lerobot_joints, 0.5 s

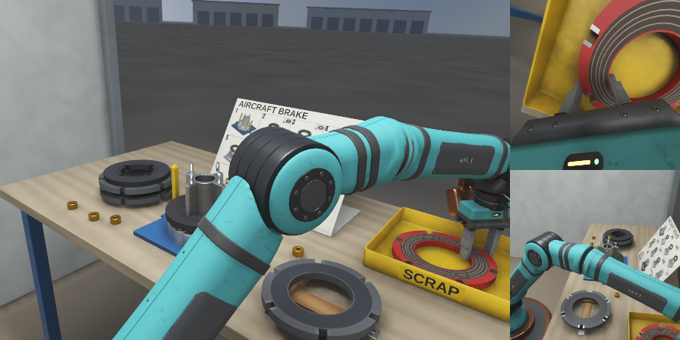R joints 47 35 64 0 80 -67, 701 -680 23, 0 0 -100, -35 94 0, 48. Camera -147 -336 482, 92 18 -35, 21 -98 4
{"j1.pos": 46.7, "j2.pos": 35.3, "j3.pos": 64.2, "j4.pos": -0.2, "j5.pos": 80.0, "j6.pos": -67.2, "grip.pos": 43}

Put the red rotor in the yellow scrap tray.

{"j1.pos": 46.7, "j2.pos": 35.4, "j3.pos": 64.6, "j4.pos": -0.1, "j5.pos": 79.7, "j6.pos": -67.3, "grip.pos": 57}
